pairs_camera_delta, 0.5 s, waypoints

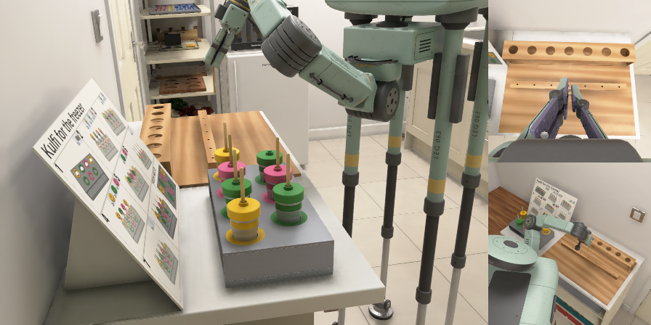R -84 -280 1225, -46 85 25, -17 -36 92, 5. Base. Camera 1296, -4 -93 -37

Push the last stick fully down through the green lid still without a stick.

position x=+57 y=+49 z=-184 rotation rx=-0.7 ry=-8.2 rz=-3.8 grip=-5 | base forward=+0 left=+0 turn_left=+0.0
